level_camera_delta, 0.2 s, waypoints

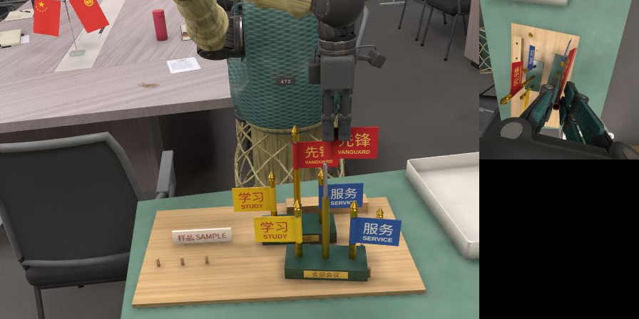R 144 420 855, -1 100 0, -13 0 -99, 13. Base. Camera 765, -4 48 88, 100 8 0

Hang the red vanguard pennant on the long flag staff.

R497505500499500500487 B500500500
